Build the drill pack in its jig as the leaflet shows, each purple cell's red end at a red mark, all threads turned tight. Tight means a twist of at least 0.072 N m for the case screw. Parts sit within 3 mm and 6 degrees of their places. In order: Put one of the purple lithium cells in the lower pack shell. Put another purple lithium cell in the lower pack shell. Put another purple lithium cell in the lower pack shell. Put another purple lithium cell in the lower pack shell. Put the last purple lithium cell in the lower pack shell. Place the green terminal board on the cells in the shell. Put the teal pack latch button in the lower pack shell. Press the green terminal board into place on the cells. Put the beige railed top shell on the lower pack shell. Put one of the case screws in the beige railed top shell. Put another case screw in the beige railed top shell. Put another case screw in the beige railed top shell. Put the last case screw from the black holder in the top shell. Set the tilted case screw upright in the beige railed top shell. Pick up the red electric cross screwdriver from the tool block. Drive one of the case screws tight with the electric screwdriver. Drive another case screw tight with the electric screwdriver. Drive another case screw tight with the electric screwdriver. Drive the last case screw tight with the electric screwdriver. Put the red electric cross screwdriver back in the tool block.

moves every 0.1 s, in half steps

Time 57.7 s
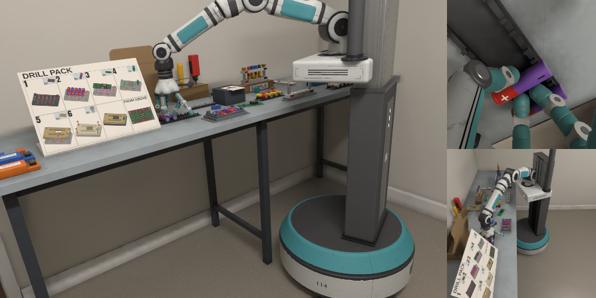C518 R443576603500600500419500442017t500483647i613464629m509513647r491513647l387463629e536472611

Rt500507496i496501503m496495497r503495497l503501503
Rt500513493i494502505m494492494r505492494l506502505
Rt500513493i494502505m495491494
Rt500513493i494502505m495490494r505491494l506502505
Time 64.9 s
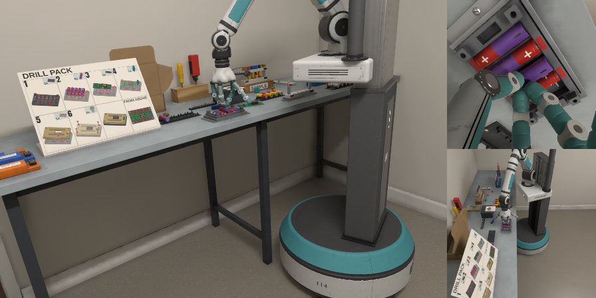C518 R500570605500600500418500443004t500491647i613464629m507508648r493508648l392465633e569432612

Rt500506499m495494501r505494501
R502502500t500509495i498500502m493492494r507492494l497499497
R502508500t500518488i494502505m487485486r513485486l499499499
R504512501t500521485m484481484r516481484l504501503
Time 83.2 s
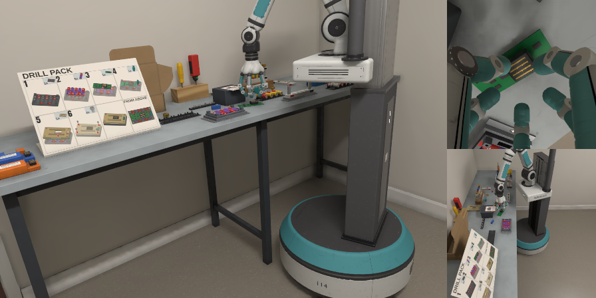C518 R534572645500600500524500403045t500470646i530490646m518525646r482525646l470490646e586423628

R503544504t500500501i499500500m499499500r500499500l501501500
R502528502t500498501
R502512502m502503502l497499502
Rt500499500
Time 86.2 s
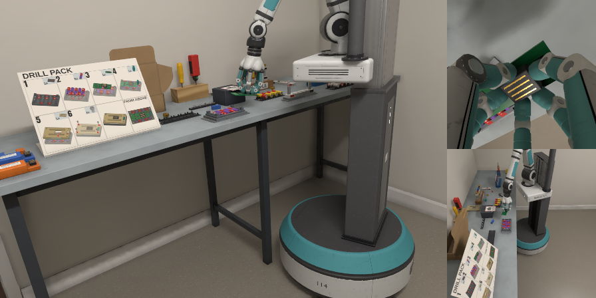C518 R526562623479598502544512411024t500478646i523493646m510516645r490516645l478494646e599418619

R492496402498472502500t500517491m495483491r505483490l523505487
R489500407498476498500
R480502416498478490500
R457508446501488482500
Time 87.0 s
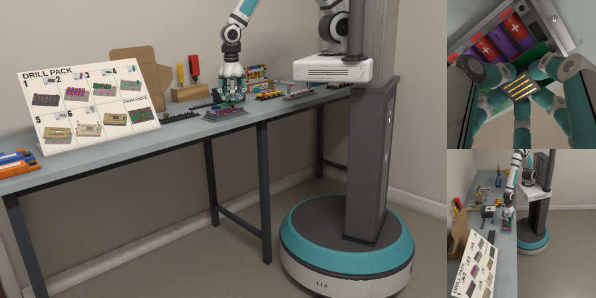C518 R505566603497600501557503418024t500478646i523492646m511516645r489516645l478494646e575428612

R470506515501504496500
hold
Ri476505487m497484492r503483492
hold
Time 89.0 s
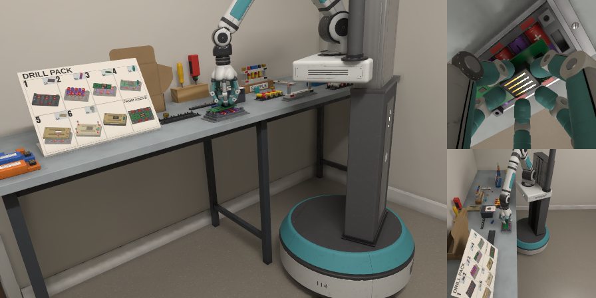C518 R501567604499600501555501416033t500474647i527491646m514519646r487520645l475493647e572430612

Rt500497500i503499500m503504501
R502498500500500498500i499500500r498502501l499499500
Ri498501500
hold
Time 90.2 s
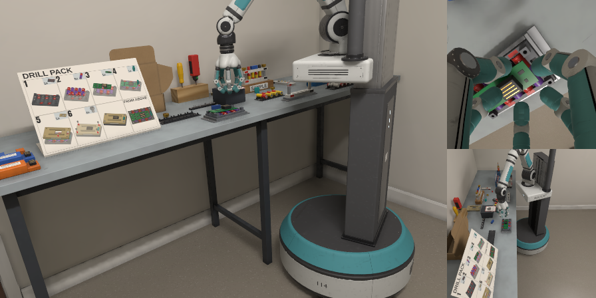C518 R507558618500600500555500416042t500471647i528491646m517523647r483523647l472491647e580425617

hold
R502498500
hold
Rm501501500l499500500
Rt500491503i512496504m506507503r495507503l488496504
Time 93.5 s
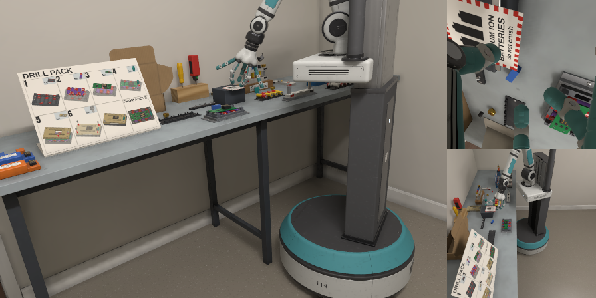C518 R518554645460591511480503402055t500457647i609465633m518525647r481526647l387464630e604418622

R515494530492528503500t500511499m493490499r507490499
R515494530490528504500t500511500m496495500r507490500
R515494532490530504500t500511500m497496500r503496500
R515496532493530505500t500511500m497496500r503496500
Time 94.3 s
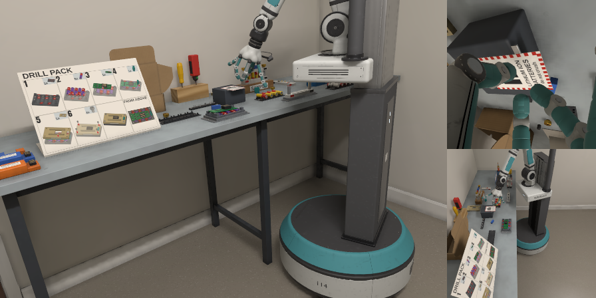C518 R523553658460590517439487422021t500477646i609465633m510513646r490513646l388464630e607417622

R513494530493530505500m500500501
R513494530491530506500t500501502
R515496532491530506500t500501500m499500500r500501500
R515496532491530506500t500506497i502499498m496495497r503496497l498499498
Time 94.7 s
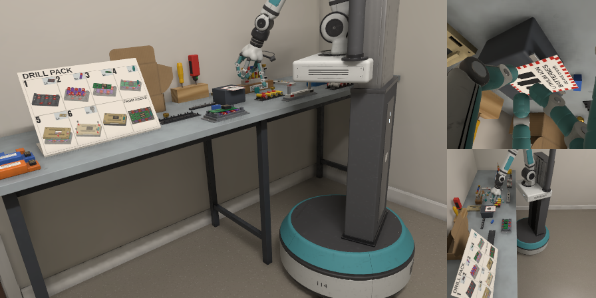C518 R526552665461590520423480439018t500481647i609465633m510513647r491513647l391465633e608417623

R515494532493530505500t500502500i504499496m500501500r499501500l496499496
R515494532493528505500
R515494530493528507500i504499496l496499496
R515496530493530507500
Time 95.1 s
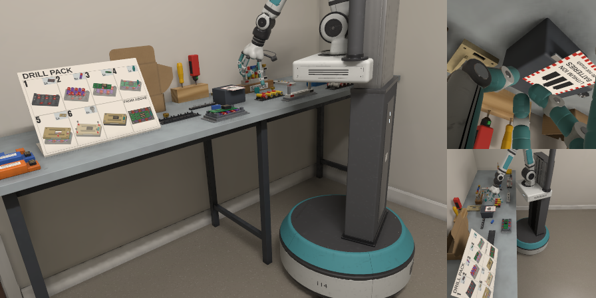C518 R528551672461589523413473459017t500483646i609465633m509513646r490513646l391465633e609417623

R515496530491528508500
R515496532491528506500
R515494532493528505500
R515494530492528501500
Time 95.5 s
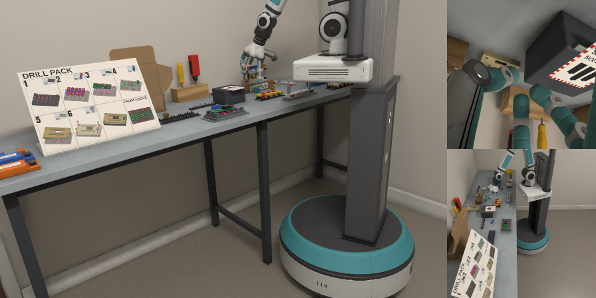C518 R531550678463589526408467481018t500483647i609465633m510514647r490514646l391465633e609417624

R515494530488526498500
R513494532485526492500
R511494533482526489500
R513494532480526487500
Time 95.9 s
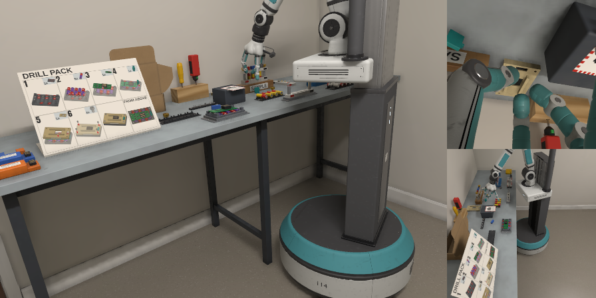C518 R534549685473594522404471504018t500483647i609465633m510514647r490514646l391465633e607418627

R513494530480526487500
R513494530481526485500
R513494532483524484500
R513496532484524486500
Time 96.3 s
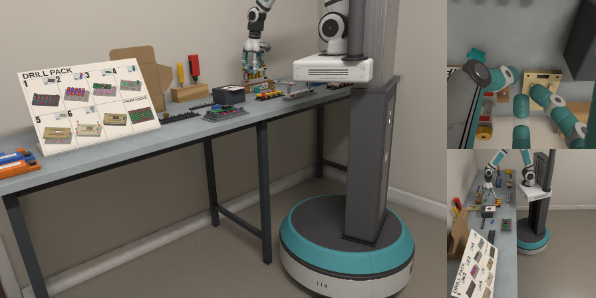C518 R537548692487598512405484527018t500483647i609465633m510514647r490514646l391465633e602419633

R513496530486524488500
R513494530488522490500
R513494530489520492500
R515496530491520493500
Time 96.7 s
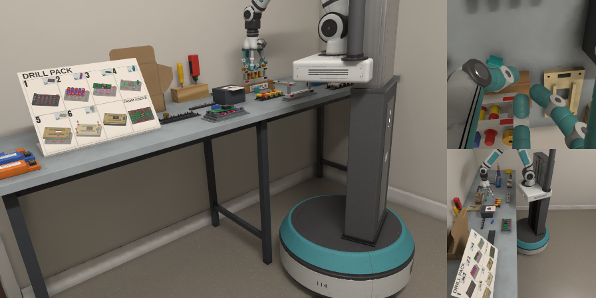C518 R539547699496600503410495544018t500483647i609465633m510514647r490514646l391465633e597422639

R515496530493518495500
R515500528495516497500
R512508524500512498500
R509518519502508500500
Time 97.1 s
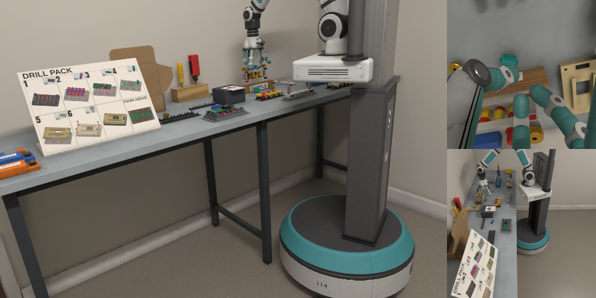C518 R542548705500600500416500555018t500483647i608465633m510514647r490514646l391465633e595424644

R508526513500504500500
R505530505
R502530502
R502530500
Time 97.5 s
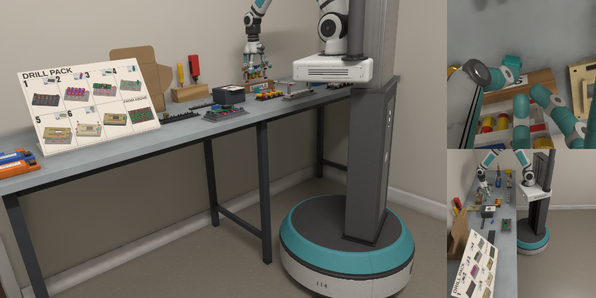C518 R542555707500600500417500556018t500483647i608465633m510514647r490514646l391465633e593426648

R502528500
R504518499
hold
hold
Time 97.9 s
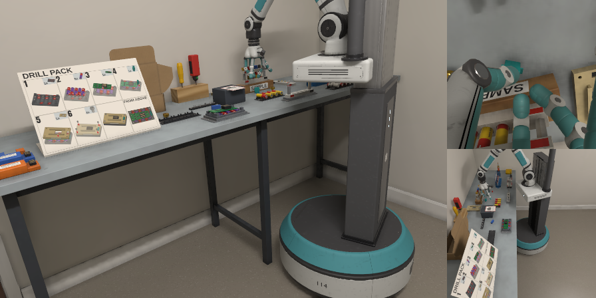C518 R543559707500600500417500556018t500483647i609465633m510514647r490514646l391465633e591427650

hold
R519498477
R536498458
R529496469
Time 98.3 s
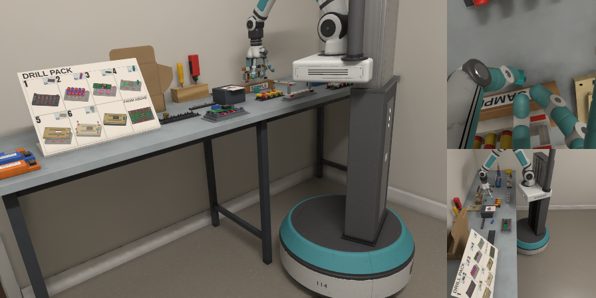C518 R546559702500600500417500556018t500483647i608465633m510514647r490514646l391465633e594425647

R511498490
hold
hold
hold
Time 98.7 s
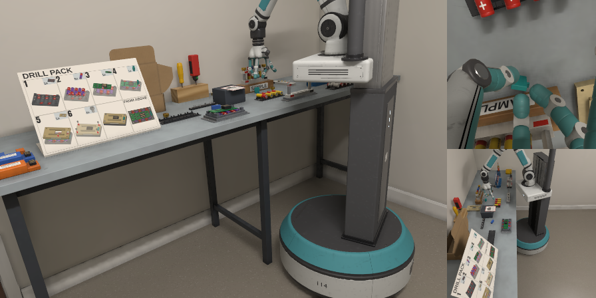C518 R547559701500600500417500556018t500483647i608465633m510514647r490514646l391465633e594424646

hold
Rt500497500i506498495m504504500r497504500l500499500
Rl507502506
Rm503504500l512504509
Ri504499496l515505511
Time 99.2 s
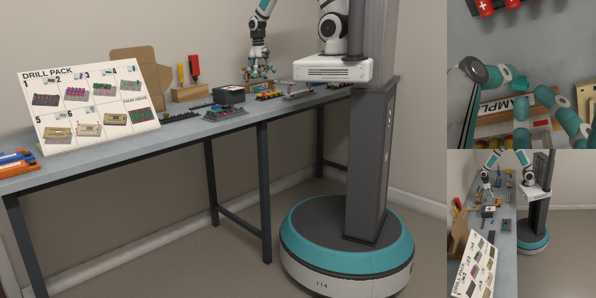C518 R547559701500600500417500556026t500480647i613463629m513517646r487517646l399467639e594424646

Ri501499498l516505510
Ri500500499l517505509
Ri499500500l517505508
Ri498501502l517506507
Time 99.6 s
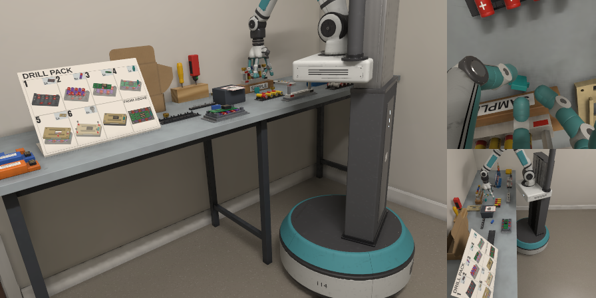C518 R547559701500600500417500556027t500480647i613463628m513518647r487518646l418473650e594424646

Rl518506506
Ri499500501l514505504
Rl510503502
Rl507502501
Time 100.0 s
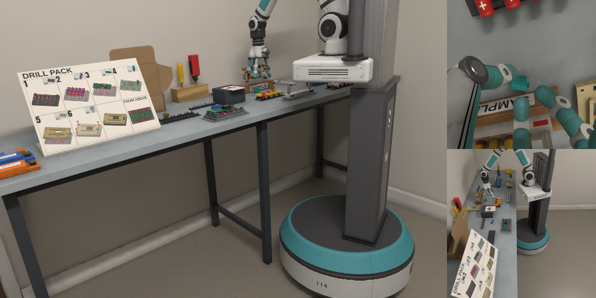C518 R547559701500600500417500556027t500480647i612464629m513518647r487518646l434478654e594424646

R506498497500496500500l506502500
R519492481502478502500l506502500
R534486462507456503500l506502500
R541484455509442503500l507502500
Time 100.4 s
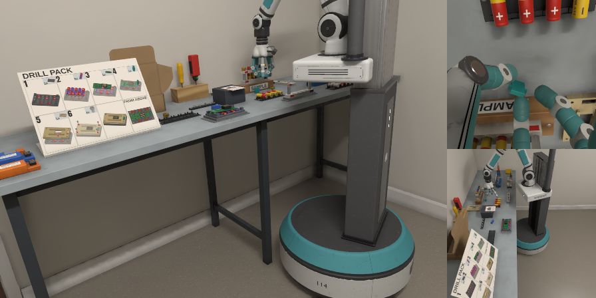C518 R552557696498600503407497535027t500480647i612464630m513518647r487518646l441481655e598422641

R539486455509434503500l507502500
R534488460508432501500l506502499
R529488469510432500500l505502499
R516490487510432500500l505502499
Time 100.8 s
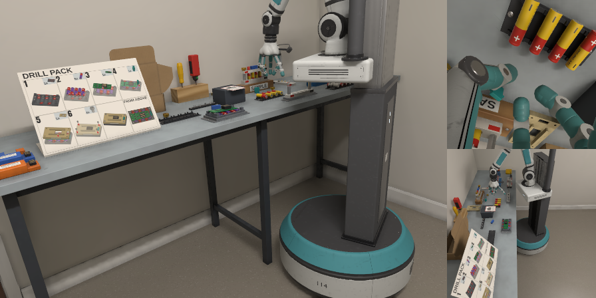C518 R559554688494599508401495484027t500480647i612463630m513518647r487518646l449483654e607418631

R503494506510434498500l505502499
R489502520512434496500l505502498
R480512528514432496500l505501498
R476518528514432496500l505501498
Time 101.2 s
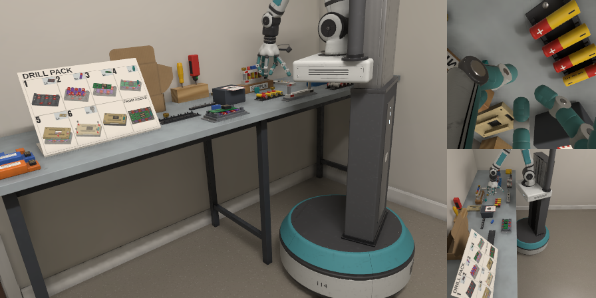C518 R556556693491599514423501437027t500480647i612463630m513518647r487518646l455485652e606418632

R476520528514434496500l505502498
R478522528514434496500l505502498
R477522530515434495500l505502498
R477524530517434493500l505502497
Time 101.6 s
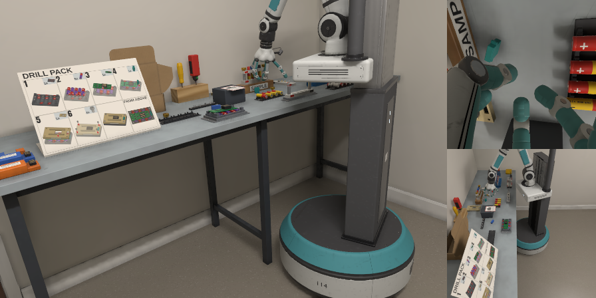C518 R550561700486597518464512408027t500480647i612463630m513518647r487518646l460487649e601421638

R473526533517434493500l505501497
R468530540517434493500l504501498
R466532542517440491500
R480520526511462494500
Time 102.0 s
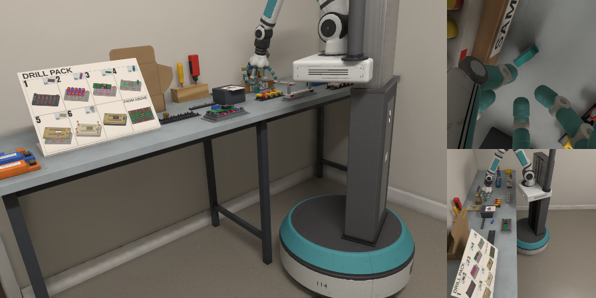C518 R542568708483596523510525404027t500480647i612463630m513518647r487518646l465488647e593425647

R495504507
hold
hold
R510514515496500499500
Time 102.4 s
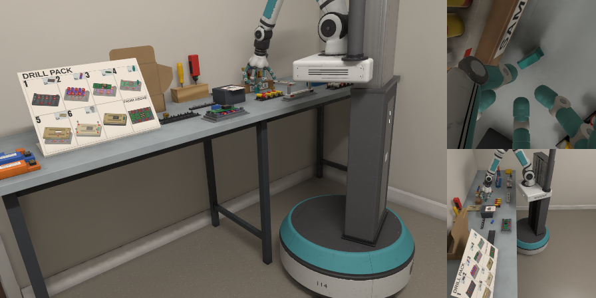C518 R542568708482596523512525404027t500480647i612463630m513518647r487518646l465489647e593426648

R519530527493498497500
R516532522
R507524507
R504514497
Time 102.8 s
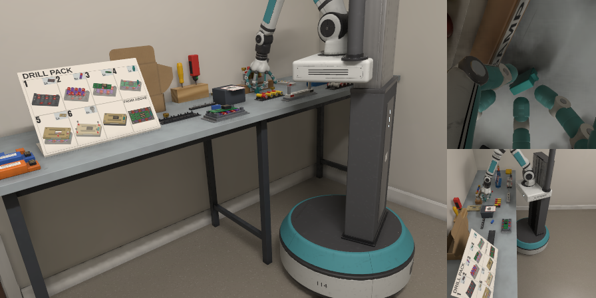C518 R545575712483597520513522403027t500480647i612463630m513518647r487518646l465489647e590429654

hold
hold
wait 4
Rt500505500m498497500r502497500
hold
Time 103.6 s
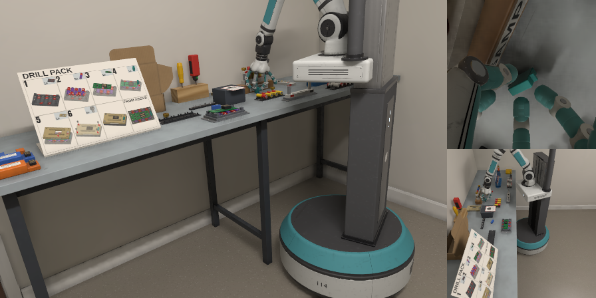C518 R545575712483596520513523404026t500480647i612463630m513518647r487517647l465489647e590430655

Rt500505500
Rt500503500m498497500r502497500
Rm498497500r502497500
Rm498497500r502497500
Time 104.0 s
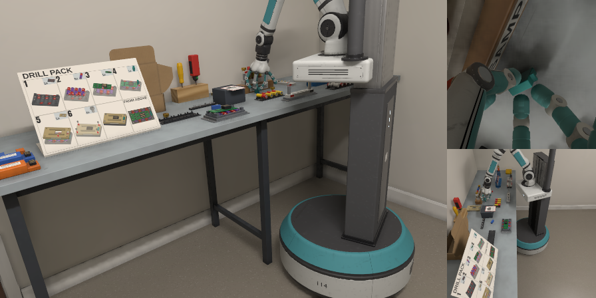C518 R545575712483596520513523404017t500486647i612463630m510514647r490514647l465489647e590430655

Rm498497500r502497500
Rm498497500r502497500
Rm498497500r502497500
Rm498497500r502497500
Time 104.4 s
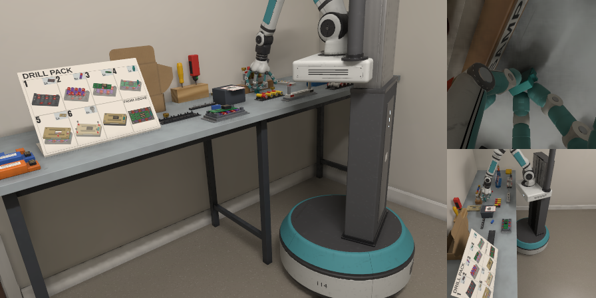C518 R545575712483596520513523404012t500486647i612463630m508511647r492511647l465489647e590430655

Rm498497500r502497500
Rr502497500
R502496500m498497500r503498500
R502482500t500501499
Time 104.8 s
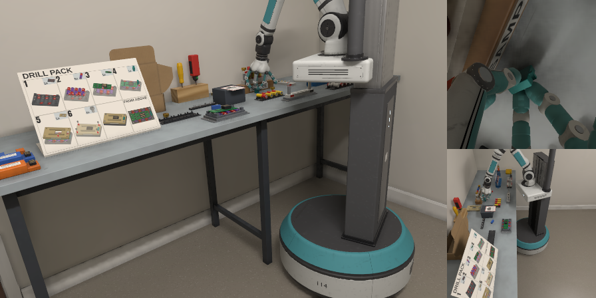C518 R545575712483597520513522403009t500485647i612463630m507509648r493509648l465489647e590430655

R499464494500504500500t500502499m497497499r503497499
R491448469495522509500
R483440444493544517500t500503498
R481444434492558524500
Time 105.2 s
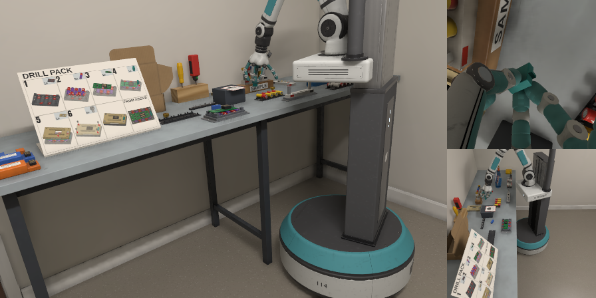C518 R542563704480596521489519403008t500486646i612463630m507509648r493508648l465489647e595424645

R481454434493564530500t500504498r502498498
R482462440491564532500t500503499
R483464446487564532500t500503500r503498498
R483466448483564531500m496496497r505496497
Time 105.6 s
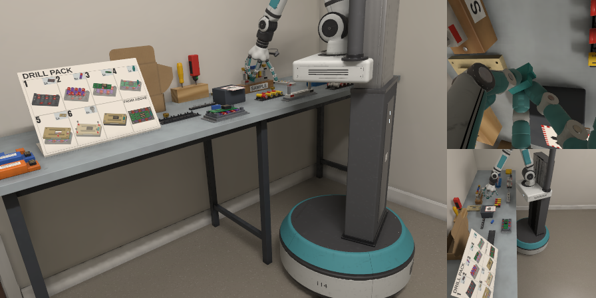C518 R538555691469591526441503420008t500486647i612463630m507509648r493509648l465489647e603419632

R486470450478564530500m495495496r506495496
R486476450474562528500t500502499m496496497r505495497
R484480450470562525500m497497498r503497498
R482486450467562522500t500503498m498498499r502498499
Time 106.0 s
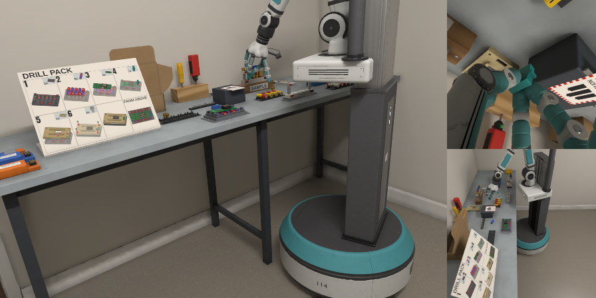C518 R534550679463590524412475459008t500485647i612463630m507508648r494508648l465489647e610417624

R484492450464562518500t500502498
R484494450464562516500t500501498
R484496452464560514500t500501498r503497498
R484498452461560510500t500502498r502498498
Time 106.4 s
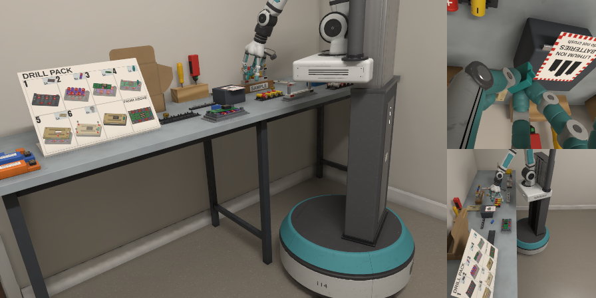C518 R531549668463592516408461511008t500485646i612463630m507508648r494508648l465489647e612417622

R484498452461562508500t500503498
R484498454461562506500t500505499r502499499
R484498454462562504500t500505499
R484498454462562502500t500504500
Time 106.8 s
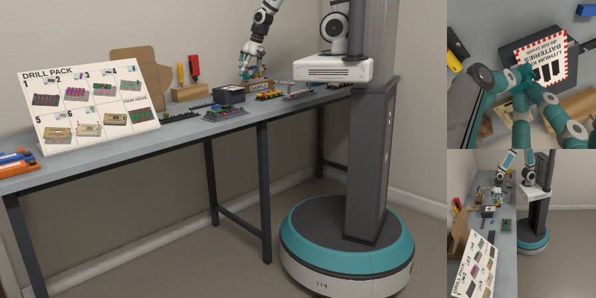C518 R527549657466594507428470562008t500486646i612463630m507509648r493509648l465489647e611417621

R484498454462562500500t500504500m496497497
R484500454463564498500m495496497r504495497
R484504452465564494500m494495496r503496497
R482506452464562492500t500503497r503497498
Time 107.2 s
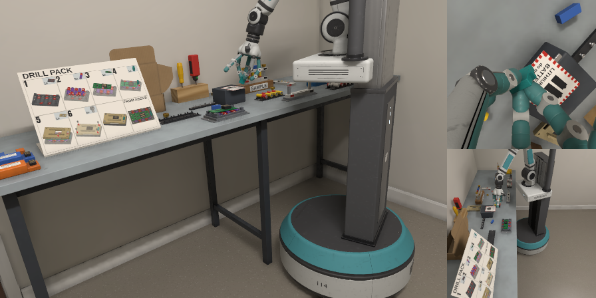C518 R523550646470595496467494594007t500486648i612463630m506509648r493508648l465489647e609417622

R482510454466562489500t500499499m497496498r502498499
R484516454467564485500t500495500m498497499
R484522452469564483500t500496500m499498499
R484528452471564482500t500498499
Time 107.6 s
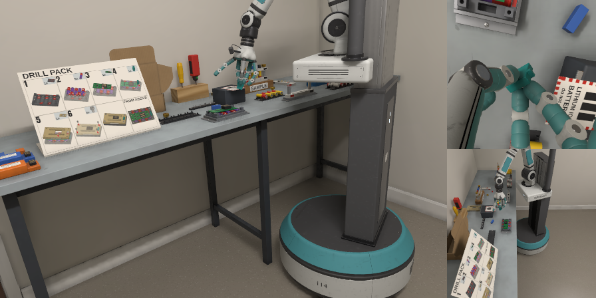C518 R520554635478597486516518597009t500482648i612463630m507507648r493507648l465489647e601418623

R484532450472564480500t500502499
R481534444476566479500t500503499
R480538438478564479500t500503500
R477542433483562481500t500502500r502500499
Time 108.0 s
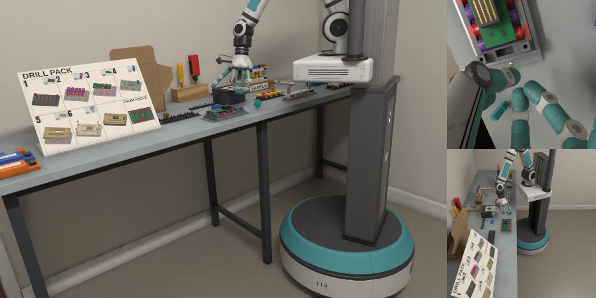C518 R515563621485597479563526573007t500485647i612463630m507507648r493507648l465489647e588422624

R479542432487554482500
R489526455492532489500t500501500
R498506486
hold
